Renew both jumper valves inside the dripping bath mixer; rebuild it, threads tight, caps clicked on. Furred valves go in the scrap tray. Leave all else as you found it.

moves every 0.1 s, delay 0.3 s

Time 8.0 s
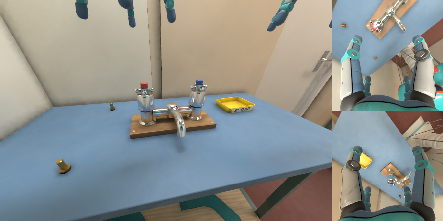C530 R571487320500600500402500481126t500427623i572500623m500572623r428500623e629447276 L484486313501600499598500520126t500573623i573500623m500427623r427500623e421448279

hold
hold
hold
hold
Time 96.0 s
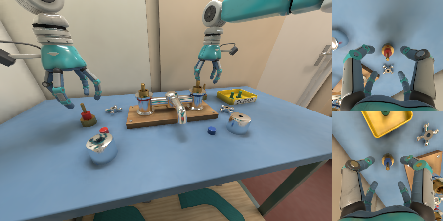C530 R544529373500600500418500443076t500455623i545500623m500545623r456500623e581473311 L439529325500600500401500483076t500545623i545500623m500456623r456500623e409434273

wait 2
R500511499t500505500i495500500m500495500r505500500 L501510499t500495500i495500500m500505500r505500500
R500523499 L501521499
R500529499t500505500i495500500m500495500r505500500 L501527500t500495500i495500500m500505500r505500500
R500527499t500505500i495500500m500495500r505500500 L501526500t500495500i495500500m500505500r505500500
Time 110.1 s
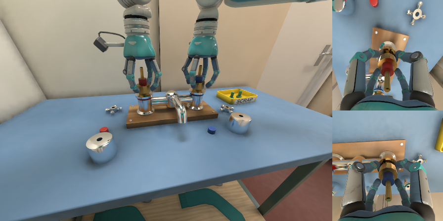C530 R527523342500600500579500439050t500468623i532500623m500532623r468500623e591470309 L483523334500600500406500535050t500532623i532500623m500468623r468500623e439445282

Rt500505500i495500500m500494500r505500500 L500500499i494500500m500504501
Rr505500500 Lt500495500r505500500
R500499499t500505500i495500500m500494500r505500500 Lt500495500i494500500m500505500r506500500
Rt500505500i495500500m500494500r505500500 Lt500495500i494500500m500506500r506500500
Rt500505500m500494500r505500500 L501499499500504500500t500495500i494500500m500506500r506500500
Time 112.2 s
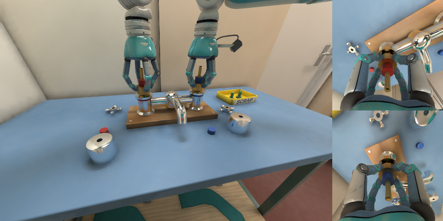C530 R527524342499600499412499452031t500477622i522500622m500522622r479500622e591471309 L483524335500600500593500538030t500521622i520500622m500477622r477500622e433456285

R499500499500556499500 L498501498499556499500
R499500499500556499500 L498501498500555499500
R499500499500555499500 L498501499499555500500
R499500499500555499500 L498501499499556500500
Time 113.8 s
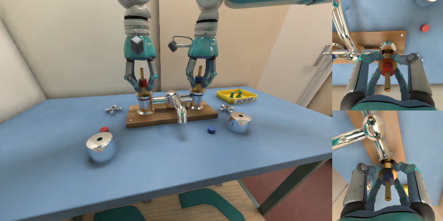C529 R527524342500600501579499561031t500478622i522500622m500522622r479500622e591472309 L483524334500600501442501418031t500521622i520500622m500477622r477500622e430461286

Rt500505497i491500496m500491495r508500496 Lt500497497i492500495m500510495r510500495
R500499499499496501500t500492501i508500501m500508501r492500501 Lt500509501i509500501m500494500r493500500
R500499499499477501500t500491501i510500501m500511501r489500501e500498500 Lt500511501i512500501m500491501r491500501
R500498499499456500500t500490501i512500502m500512501r487500502 L500499501500496500500t500511502i514500502m500489502r489500502
R500498500499446500500t500495501i508500501r492500501 L500499499500477500500t500506501i509500501m500493501r493500501
R500499500499444500500t500499500i503500500m500503500r497500500 L500499499500456501500t500501500i503500500m500498500r498500500
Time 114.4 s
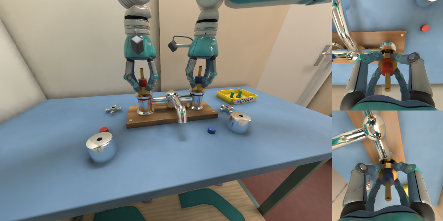C530 R527524342500600500575500566035t500474622i523500622m500523622r477500622e591472309 L483524334500600500442500418035t500525622i522500621m500476621r476500622e430461285

R501499500500444500500i499500500e500499500 L500498499500446501500t500499500
R501498499500445500500i499500500m500499500r501500500 L500498499500444500500i499500500
R500498499500445500500 L500498499501444500500
R499499499499444500500m500499500 L499499499501444500500
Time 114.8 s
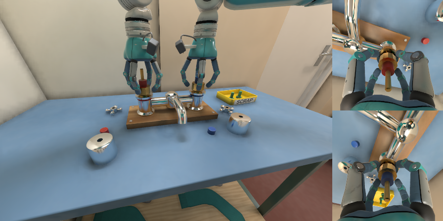C530 R527525342500600500506500600052t500467623i533500623m500533623r467500623e591472309 L483525334499600500482500402051t500533623i533500623m500468623r468500623e431461285

R500499499499444500500 L500499499500445500500
R501498499499444500500e501497500 L500499499500445500500
R501498499500444500500 L500499499501444500500e503491499
R500498499500445501500 L500498499501444500500
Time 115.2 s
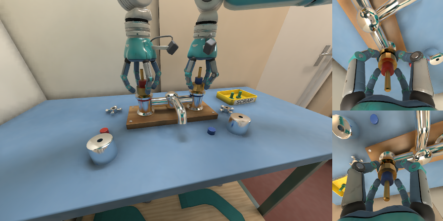C530 R527525342500600500431500572051t500468623i532500623m500532623r468500623e591472309 L483525334500600500561500421050t500532623i532500623m500468623r468500623e431460285

R500498499500445501500 L500497499500444500500
R500499499499444500500 L500500498500445500500
R500498499500444500500 L500499499500445501500
R500498499500444500500 L500498499500444501500
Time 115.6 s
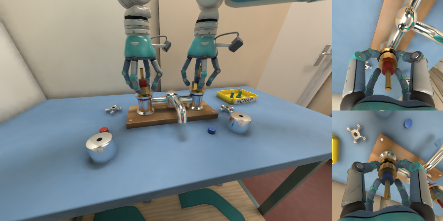C530 R527524342500600500400500498051t500468623i532500623m500532623r468500623e591470309 L483524334500600500600500491050t500532623i532500623m500468623r468500623e432456285

R501499499500444500500e500498500 L500498499501444500500
R500499499500445500500 L500498499501444500500
R499498499500445500500 L499499499500444501500
R500499499499444500500 L500499499500445501500
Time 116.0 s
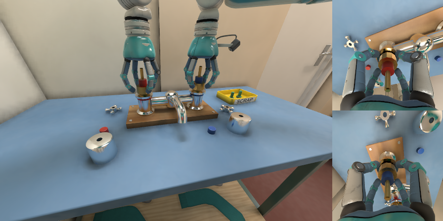C530 R527524342500600500434500425051t500468623i532500623m500532623r468500623e591471309 L483524334500600500574500567050t500532623i532500623m500468623r468500623e433454284

R501499499499444500500 L500499499501445500500
R500498499500444500500 L500498499501444500500
R500498499500444501500e501497500 L500498499500444500500
R500499499500448500500 L500499499500444501500e510492498
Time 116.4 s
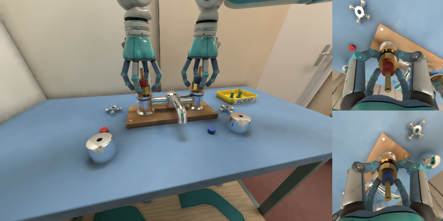C530 R527524342500600500510500401051t500468623i532500623m500532623r468500623e591471309 L483524334500600500501500600050t500532623i532500623m500468623r468500623e435452284

R500498499500468500500 L500499499500445501500
R500498499500488500500 L500498499501449501500
L500499499500467500500
hold
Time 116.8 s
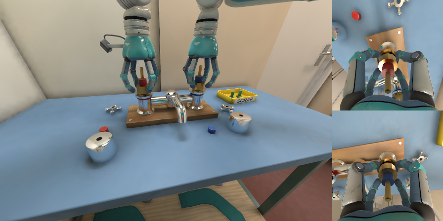C530 R527524342500600500577500436051t500468623i532500623m500532623r468500623e591470309 L483524334500600500427500568050t500532623i532500623m500468623r468500623e437448283

L500498499500498500500
hold
hold
Rt500504500i496500500m500496500r504500500 L500499499t500496500i496500500m500504500r504500500
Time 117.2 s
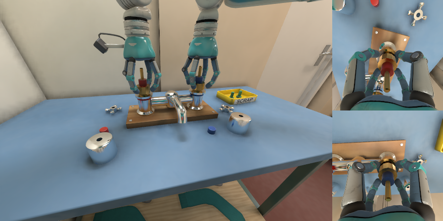C530 R527524342500600500579500439051t500468623i532500623m500532623r468500623e591470309 L483524334500600500406500534050t500532623i532500623m500468623r468500623e439446282

R500500499t500505500i495500500m500495500r505500500 L500500499t500495500
Rt500505500i495500500m500495500r505500500 Lt500495500i496500500m500504500r504500500
Rt500505500i495500500m500495500r505500500 Lt500495500i496500500m500504500r504500500
Rt500505500i495500500m500495500r505500500 Lt500495500i496500500m500504500r504500500
Rt500505500i495500500m500495500r505500500 L500499499500504500500t500495500i496500500m500504500r505500500
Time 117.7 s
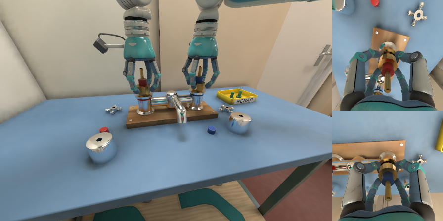C530 R527524342500600500579500439045t500471623i530500623m500530623r471500623e591470309 L483524334500600500406500534045t500529623i530500623m500470623r470500623e439446282

Rt500506498i492500497m500492497r508500497 L500499499500523500500t500499500i496500500m500499500r499500500
R501498499500504500500t500517491i475500487m500475487r525500487 L500499499500544500500i496500500m500499500r499500500
R501499499500523500500t500528483i462500474m500462474r538500474 L500499499500554499500t500498499i499500500m500502499r502500499
R501498499500544500500t500530480i459500469m500459469r541500469 L501498499500555499500t500486494i484500493m500519493r521500492
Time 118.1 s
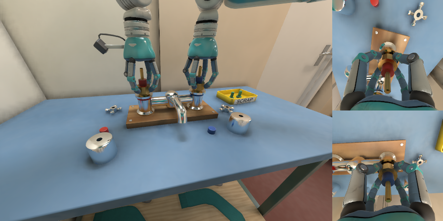C530 R527524342500600500579500439038t500475624i526500624m500526624r474500624e591470309 L483524334500600500407500537038t500525624i526500623m500473623r473500623e439446282

R500497499501554500500t500529481i461500471m500461471r540500470 L501498499500555500500t500474486i469500481m500534481r535500480
R500497499501555500500r539500471 L501498498500556500500t500472483i465500476m500537476r538500476
R500497499501556500500t500528482i461500472 L501498498500556500500t500470481i463500473m500539473r539500473
R500497499500556500500e500498500 L501498498499556500500t500469480i463500472m500539472r540500471
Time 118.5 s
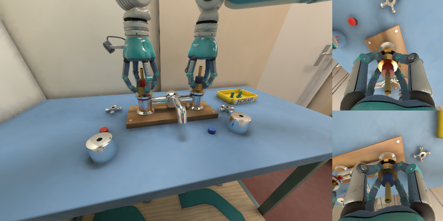C530 R527525342500600500555500417033t500477622i523500622m500524622r477500622e591471309 L482524334500600500454500589036t500523623i523500623m500474623r474500623e436449283

R500497499500556500500 L501498498499556499500
R500497499501556499500 L501498497500556499500
R500497498501556499500 L500498497500556499500
R500497498501555500500 L500498497499556500500e498503500
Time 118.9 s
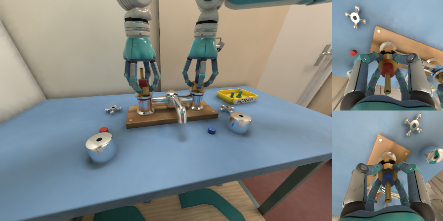C530 R527525342500600500476500403033t500477622i523500622m500524622r477500622e591471309 L482524334499600500535500594033t500522623i522500622m500476622r475500622e434453284

R500497499501555500500 L500498497499556500500
R500497499500556500500e500498500 L500498497500556500500
R500497499500556500500 L499498497500555500500
R500497499501556500500 L499498497500555500500
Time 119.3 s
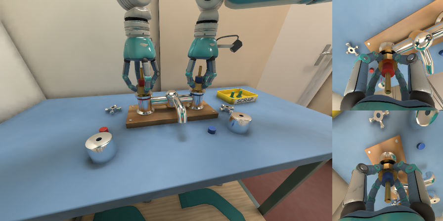C530 R527525342500600500412500452033t500477622i523500622m500524622r477500622e591471308 L483524334500600500593500538032t500522623i522500622m500476622r476500622e432455284

R500497499501556499500 L499499498499556500500
R500497499500556499500 L499499498499556500500
R500498499500556500500e500498500 L499498498500556500500
R500498499501556500500 L498498498500556500500
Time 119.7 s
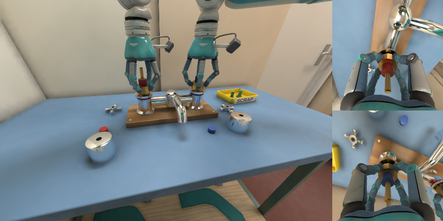C530 R527524342499600500405499532033t500477622i523500622m500524622r477500622e591471309 L483524334500600500591500458032t500522622i522500622m500476622r476500622e431457285

R500497499501556499500 L499499499500556500500
R500497499500556499500 L499499499500555500500
R500498499500556500500 L499498499501555500500
R500498499501555500500 L499498500501552500500i463501472r539501472
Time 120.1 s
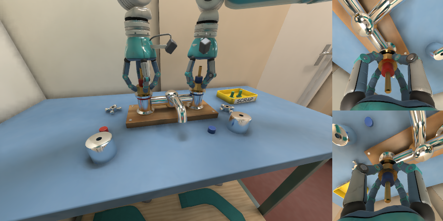C530 R527525342500600500460500592033t500477622i523500622m500523622r477500622e591471309 L483524334501600500530499404032t500522622i522500622m500476622r476500622e430460285

R500497499501555500500e500498500 L499498500500533500500
R500497499500552499500 L499498500500512500500t500470481i463501472m501539472r539501472
R500497499500533500500 Li463501472m501539472r539501472
R500497499500512500500 Li463501472m501539472r539501472
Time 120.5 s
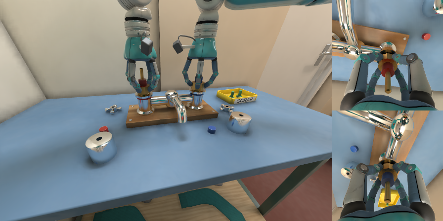C530 R527525342500600500540500592033t500477622i523500622m500523622r477500622e591472309 L483524334500600500452500412032t500522622i522500622m500476622r476500622e430462285

Li463501472m501539472r539501472
Li463501472m501539472r539501472
Li463502472m501539472r539501472
Li463502472m501539472r539502472
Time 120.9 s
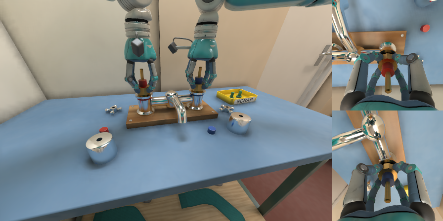C530 R527525342499600500579501561033t500477622i523500622m500523622r477500622e591472309 L483525334500600500442500418032t500522622i522500622m500476622r476500622e430463285

Li463502472m501539472r539502472
R500496499 Li463502472m501539472r539502472
Li463502472m501539472r539502472
Li463502472m501539472r539502472
Li463502472m501539472r539502472
Li463502472m501539472r539502472
Rt500516493i477500489m500477489r523500489 Lt500484492i478501489m501523489r523501489
R500495499t500500499i499500500m500499500r501500500 Lt500501500i499500500m500501500r501500500
Rt500499500i501500500m500501500r499500500 L500497500t500501500i501500500m500499500r499500500
Rt500498500i502500500m500502500r498500500 Lt500502500i502500500m500498500r498500500
R500497499500488500500t500497499i503500499m500503499r497500499 Lt500502499i502500499m500497499r497500499
R500498499500466500500t500495500i505500500m500505500r494500500 Lt500506500i505500500m500494500r494500500
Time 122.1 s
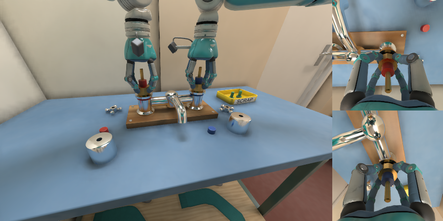C530 R527525342500600500579500561036t500475623i525500623m500525623r475500623e591472309 L483525334500600500442500418035t500524623i523500623m500475623r475500623e430463285

R500499499500451500500t500495500i505500500m500505500r494500500 L500498499500488500500t500507500i507500500r495500500
R500500499500445500500t500496501i504500501e500498500 L500499499500466500500t500505501i506500501m500497501
R500499499500444500500 L500499499500450500500m500499501
R500498499499444500500i502500500 L500498499501445500500
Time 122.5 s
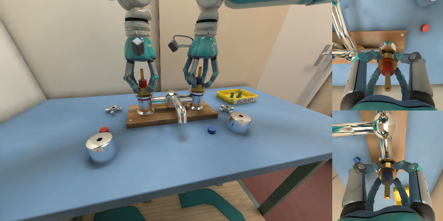C530 R527524342500600500555500584044t500471622i528500623m500529622r471500623e591472309 L483525334500600500444500417043t500528623i527500622m500471622r471500622e430462285

R500499499499444500500t500499500i501500500 L500498499501444501500e502492499
R500499499500445500500m500501500 L500499499500444500500
R501499499500445500500 L501499499500444500500
R501498499500444500500 L500498499500445500500
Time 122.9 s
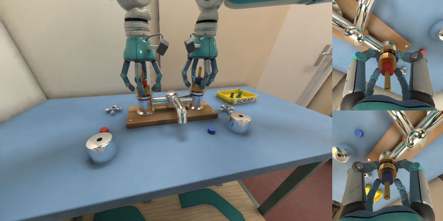C530 R527524342500600500476500597049t500469623i532500623m500531623r468500623e591471309 L482525334500600500513500401049t500532623i532500623m500469623r469500623e430461285

R500498499500444500500e500497500 L500498499501445501500m500499500
R500499499499444500500 L500499499501444501500
R500498499499444500500 L500499499500444500500
R500499499500445500500 L500499499500444500500
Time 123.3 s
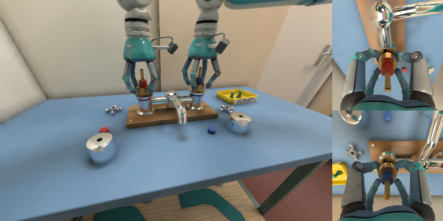C530 R527524342500600500412500548051t500468623i532500623m500532623r468500623e591472309 L483525334500600500582500442049t500532623i532500623m500469623r469500623e431459285

R500499499500445500500 L500498499501444500500
R501498499500444500500 L500498499501445500500e502491498
R500498499499444500500e500497500 L500498499500445500500
R500498499499444500500 L500498499500444501500
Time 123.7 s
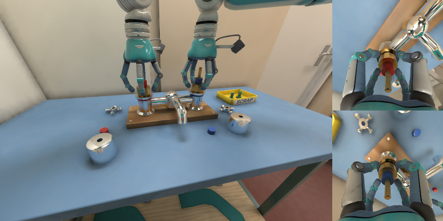C530 R527525342500600500405500468051t500468623i532500623m500532623r468500623e591472309 L483525334500600500598500522050t500532623i532500623m500468623r469500623e432457285

R500498499500444501500 L500498499500444501500
R500499498500444501500 L500499499501444500500
R500498499500445500500 L500499499501444500500
R500498499500445500500e500498500 L500499499500445501500
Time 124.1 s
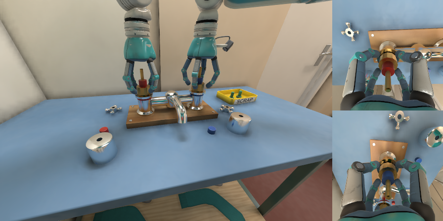C530 R527524342500600500460500408051t500468623i532500623m500532623r468500623e591471309 L482525334500600500550500587050t500532623i532500623m500468623r469500623e434454284

R500499499500444500500 L500498499500445501500
R501499499500444500500 L500498499501444501500
R500498499499457500500 L500499499501444500500
R500498499500479500500 L500499499500444500500
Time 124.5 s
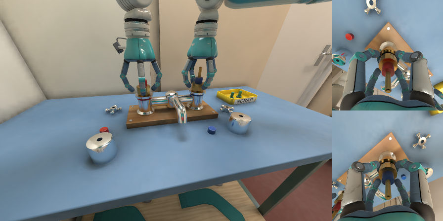C530 R527524342500600500540500408051t500468623i532500623m500532623r468500623e591471309 L483525334500600500470500596050t500532623i532500623m500468623r469500623e435451284

L500499499500457500500
L500498499500479500500
R500499499500500500500
hold
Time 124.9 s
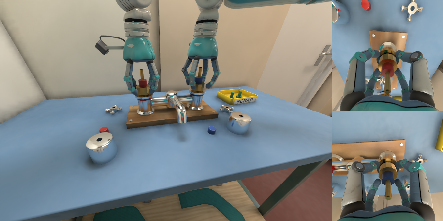C530 R527524342500600500579500439051t500468623i532500623m500532623r468500623e591471309 L483525334500600500410500544050t500532623i532500623m500468623r469500623e437448283

hold
hold
hold
R500499499
hold
